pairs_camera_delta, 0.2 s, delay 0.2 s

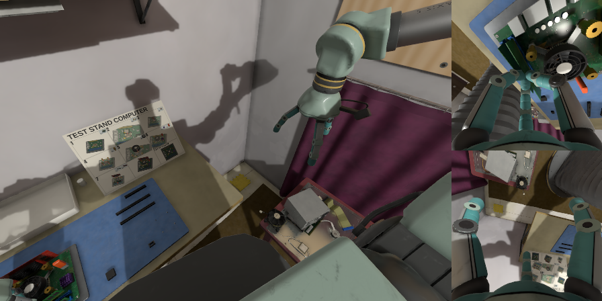R 220 -33 499, 0 70 71, -90 31 -31, 142, tips 0 -82 147, 71 41 147, -71 41 147. L -499 408 451, 17 73 66, -67 -40 62, 0, tips 0 6 145, 6 -5 146, -4 -5 145. Base. Camera 1477, 0 -70 -71

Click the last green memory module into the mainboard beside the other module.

R: position x=+0 y=+0 z=+0 | L: position x=-1 y=+3 z=+1 rotation rx=+0.1 ry=-0.6 rz=+0.6 grip=+32 thumb thumb_x=+0 thumb_y=-23 thumb_z=-16 index index_x=-30 index_y=+19 index_z=-28 middle middle_x=+28 middle_y=+19 middle_z=-26 | base forward=+0 left=+0 turn_left=+0.0
